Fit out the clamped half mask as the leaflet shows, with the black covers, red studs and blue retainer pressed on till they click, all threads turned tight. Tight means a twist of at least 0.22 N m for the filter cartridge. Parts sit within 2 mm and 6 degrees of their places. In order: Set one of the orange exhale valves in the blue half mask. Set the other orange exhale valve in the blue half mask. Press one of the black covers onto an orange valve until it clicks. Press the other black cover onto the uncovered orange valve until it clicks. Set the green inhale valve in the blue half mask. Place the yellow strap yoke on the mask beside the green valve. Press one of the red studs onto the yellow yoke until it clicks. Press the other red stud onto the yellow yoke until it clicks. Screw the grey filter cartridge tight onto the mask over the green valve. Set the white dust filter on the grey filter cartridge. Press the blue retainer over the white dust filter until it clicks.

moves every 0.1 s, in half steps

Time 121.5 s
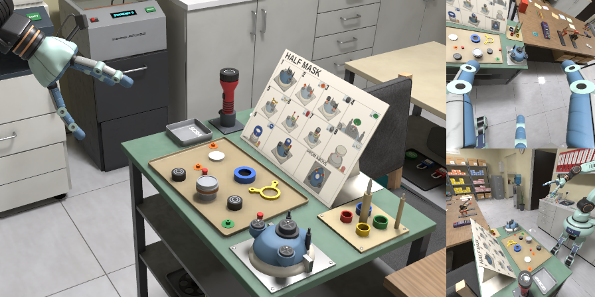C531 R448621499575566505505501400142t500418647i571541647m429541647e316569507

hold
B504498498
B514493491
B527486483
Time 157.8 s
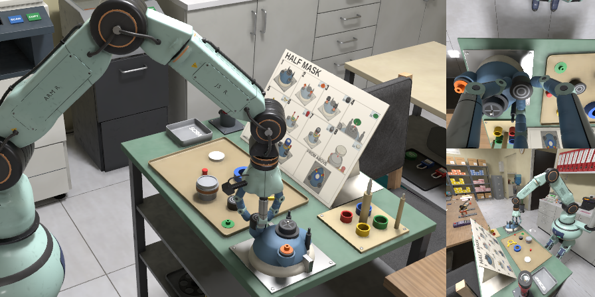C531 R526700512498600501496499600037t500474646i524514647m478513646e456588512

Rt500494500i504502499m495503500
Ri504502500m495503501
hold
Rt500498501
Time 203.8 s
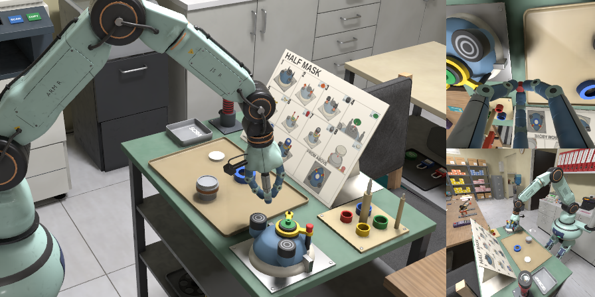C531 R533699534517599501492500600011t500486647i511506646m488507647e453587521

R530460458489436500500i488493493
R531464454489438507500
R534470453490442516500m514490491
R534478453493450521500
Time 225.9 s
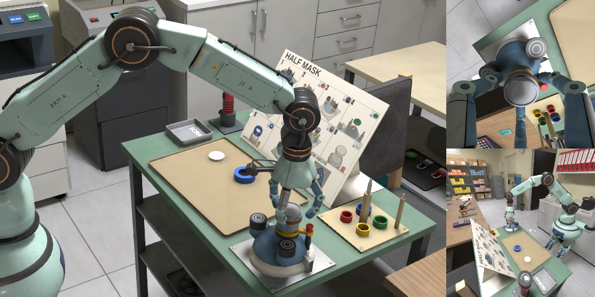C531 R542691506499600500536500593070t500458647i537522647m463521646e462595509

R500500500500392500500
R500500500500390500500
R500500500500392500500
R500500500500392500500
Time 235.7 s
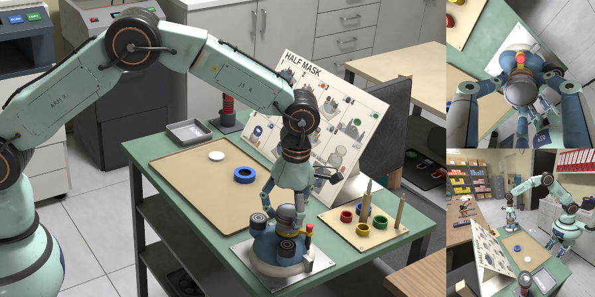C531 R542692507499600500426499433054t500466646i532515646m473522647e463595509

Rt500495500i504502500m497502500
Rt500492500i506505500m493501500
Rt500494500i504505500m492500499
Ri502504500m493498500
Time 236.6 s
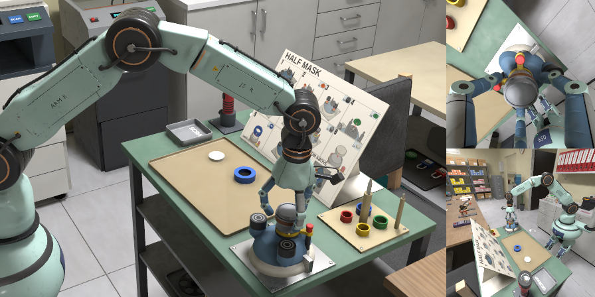C531 R542692507499600500426499433070t500457646i537521646m463522646e463596509

R499468502499500497500t500504500i496498500m504497500
R493454513498492493500
R485450529500480487500t500504500i496498500m504498500
R475462557500464477500t500504500i496498500m504498500
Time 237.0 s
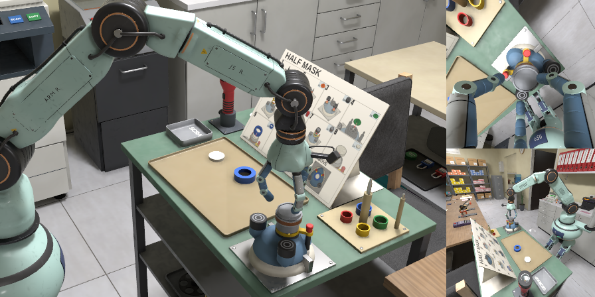C531 R540682511507600500433505426061t500461646i533519646m467519646e457589510

R467480580499450468500i496498499m504498499
R463492586495440466500i498499500m502499500
R465500581494436470500t500503500i496498500m504498500
R467504575492436474500t500499501i501501501m499500501
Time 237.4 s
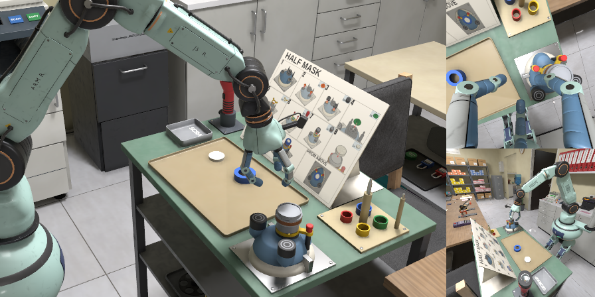C531 R534681527527596504468513406055t500464646i530518646m470518646e442578516

R469506574489434477500t500503499i496498499m504498499
R471506570486434480500t500499500i501500500m499501500
R471508568485436484500i501500500
R474510567482436485500t500499501
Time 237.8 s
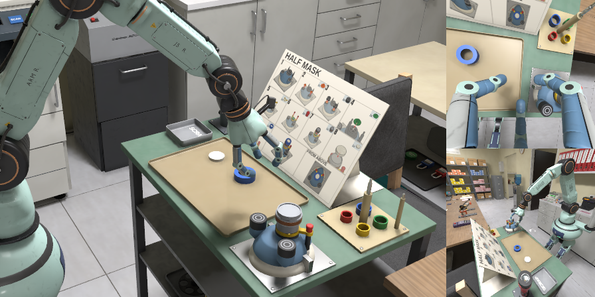C531 R527683544539592511524502403054t500464646i530517646m470518646e435575519

R474510567481434487500
R474510567480432491500
R475512563477434492500
R475514563478434490500
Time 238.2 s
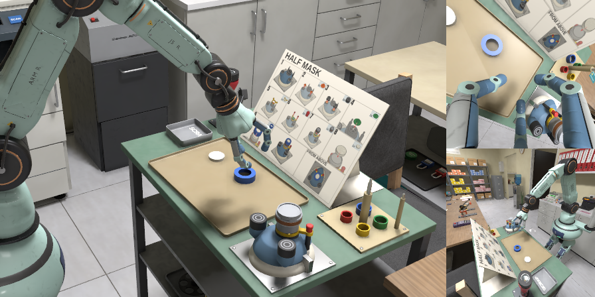C531 R521685559539591516568483428054t500465647i530517646m470518646e434575523

R475514563480434491500
R475514563478434490500
R475516563478434490500
R475518565479436493500
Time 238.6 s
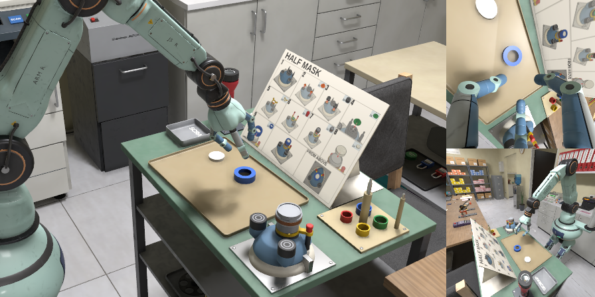C531 R516689573537591520591469473054t500465647i530517646m470518646e434576527

R475518565479436494500
R474520567475434498500
R476520568477434500500
R475526570475434504500
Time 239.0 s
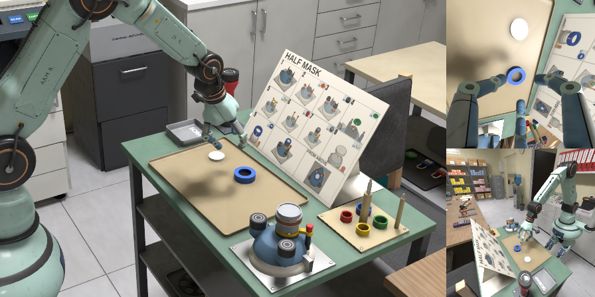C531 R510693587528594520591468526054t500465647i530517646m470518646e437580534

R475528570474436508500
R474534572474436512500
R476540572476440515500
R478548568477446517500
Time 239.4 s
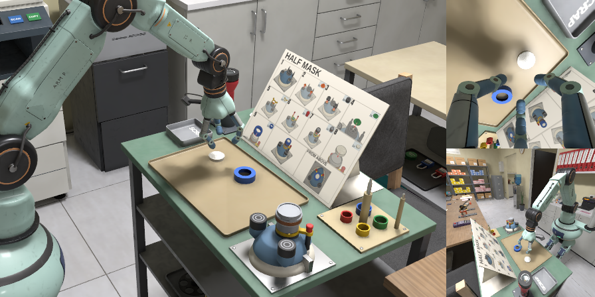C531 R505700601514598511574482565054t500465647i530517646m470518646e443590546

R482550555479454518500
R488546534484468515500
R494536517490480511500
R498520506496490505500
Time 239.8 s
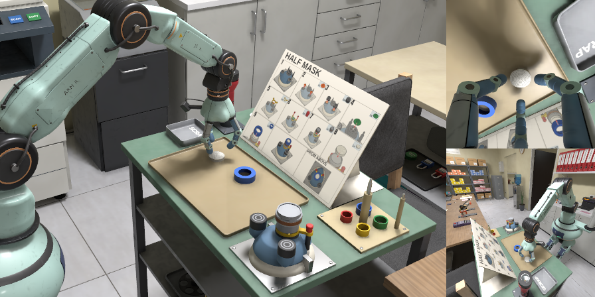C531 R502710609500600500555500584054t500465647i530517646m470518646e448603556

R499508502
hold
hold
R502506501500486500500
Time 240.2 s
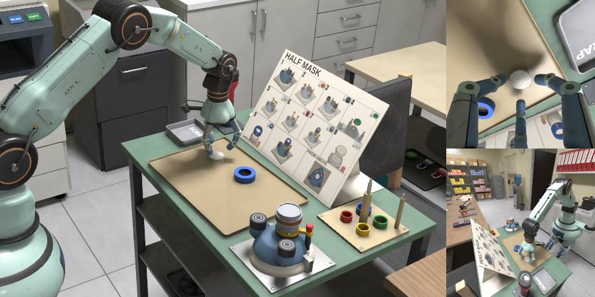C531 R502711609500600500553500585054t500465647i530517646m470518646e449604556

R503512499500470500500
R501516498500466500500
R501516498500468500500
R501520498498480499500
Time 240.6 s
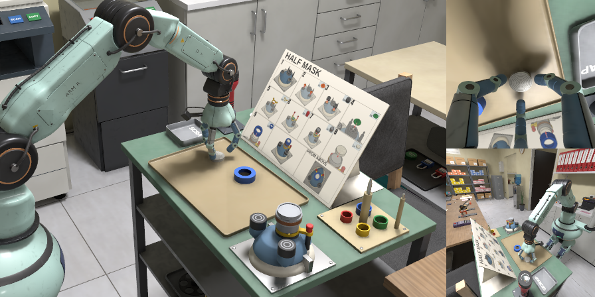C531 R502714609500600500532500595054t500465647i530517646m470518646e450605557

R501522498
R500520500
R500514500
R500508500
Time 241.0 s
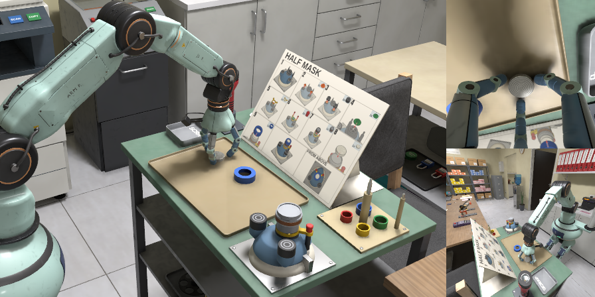C531 R502718609500600499531501595054t500465647i530517646m470518646e451608558

hold
Rt500506499i496498500m504497500
hold
Rt500505500
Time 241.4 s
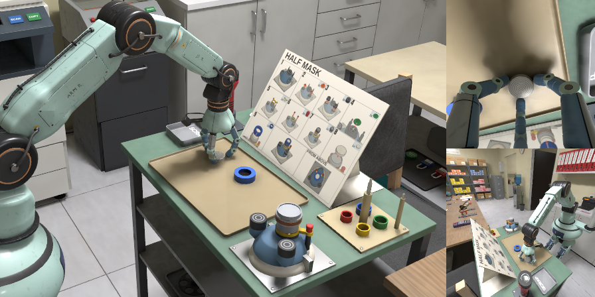C531 R502718609500600499531501595048t500470646i529517646m473516646e451608558

Rt500504500i496498500m504498500
Rt500504500i496498500m504498500
Rt500505500i496498500m504498500
Rt500499500i499499500m499500500
Rt500502499i495497499m504497499
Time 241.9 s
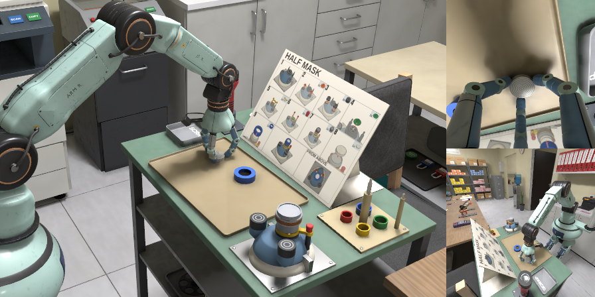C531 R502718609500600500531500595043t500473647i528516647m475515647e451608558

Rt500504498i493496498m506496498
hold
hold
R500486500501500498500t500504499
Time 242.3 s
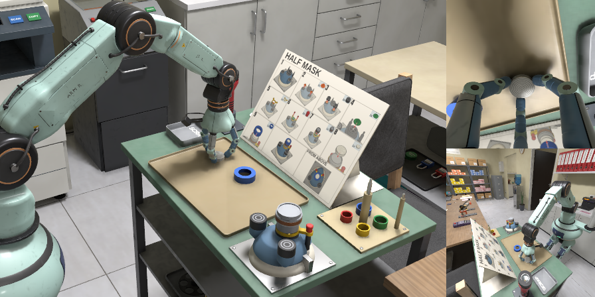C531 R502718609500600500531500595042t500473646i527516647m476514647e451608558

R501470498503498497500
R505452487508498490500
R508442471514498484500
R516436450518496479500
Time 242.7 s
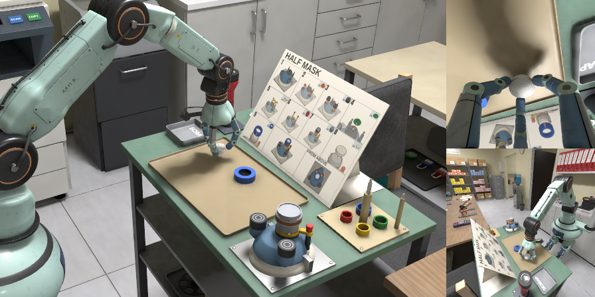C531 R503709606507600506529492595042t500473646i527515647m476514647e447598552

R522438432518494474500
R528446421516492472500
R530450415512492472500
R532458411507492475500
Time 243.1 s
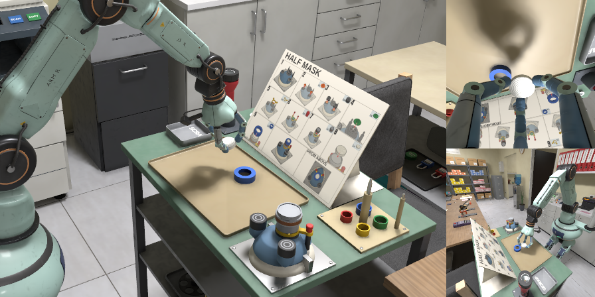C531 R509696590526595519521475595042t500473646i527515647m476514647e439583537

R532462410501492479500
R535466408495494483500
R537468407492494487500
R537472407488492492500
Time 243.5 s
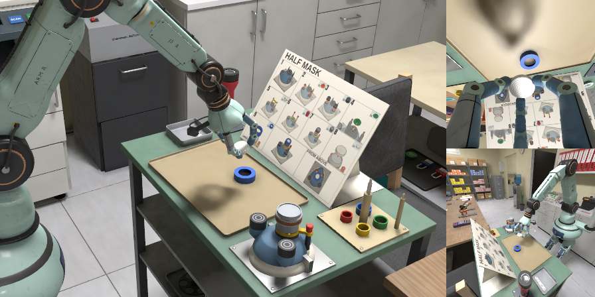C531 R517689570537591520512474596042t500473646i527515647m476514647e435576527

R536474407487492493500
R536474407487494495500
R536478407485494499500
R540480406484494503500
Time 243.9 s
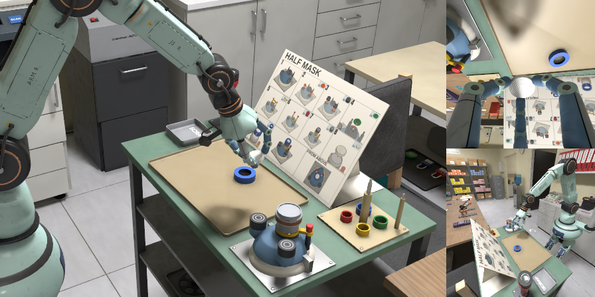C531 R525683549539591514505483598042t500473646i527515647m476514647e434574521

R540482406484492509500
R541482404484492515500
R540486406484494522500
R539488408486494527500
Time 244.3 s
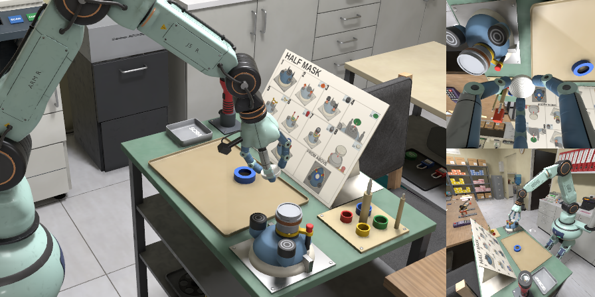C531 R533679529528596506500494600042t500473646i527515647m476514647e441577516

R539492408489494530500
R536496417492496529500
R529502430494496528500
R520508450497496520500
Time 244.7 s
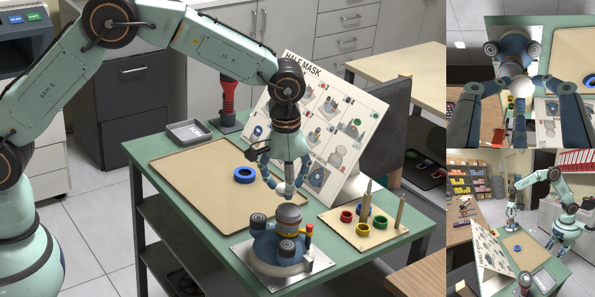C531 R540678511506600501497500600042t500473646i527515647m476514647e454587511

R514512467498498512500
R508508484498500506500
hold
hold
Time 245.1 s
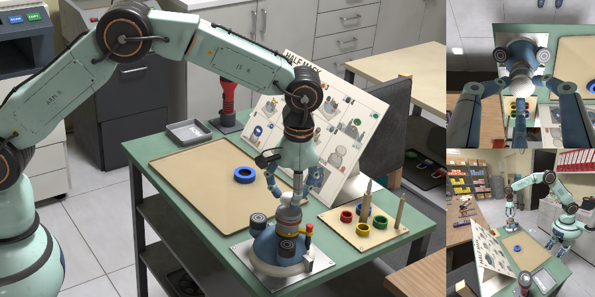C531 R542680506500600500496500600042t500473646i527515647m476514647e459592509

R499500502
hold
hold
R500510500503500499500
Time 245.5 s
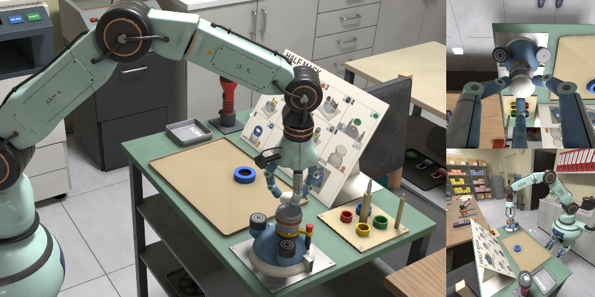C531 R542680506500600500496500600042t500473646i527515647m476514647e459591509

R498518499504500499500
R498522499
R500520500
R500516500
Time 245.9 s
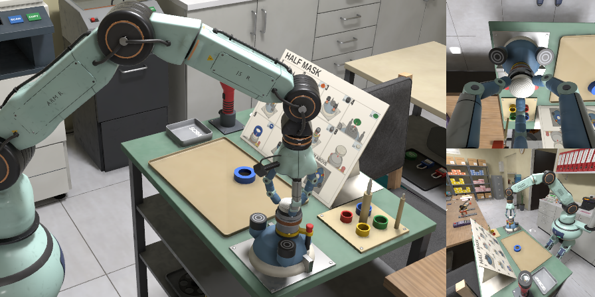C531 R542684506500600502496498600042t500473646i527515647m476514647e460592508

R500512500
R500508500
R500506500
hold
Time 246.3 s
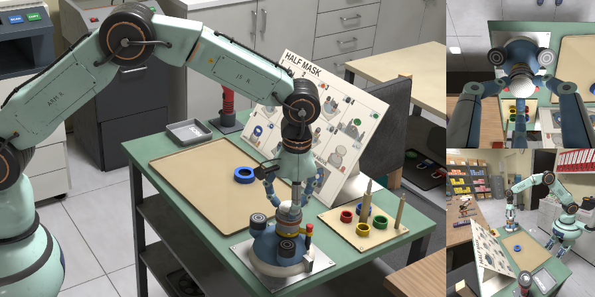C531 R542686506500600502496498600042t500473646i527515647m476514647e461593508

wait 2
Rt500502499i498498499m503499499
Rt500499500i499500500m501500500
Rt500498500i502501500m498501500
Rt500496500i503502500m496502500
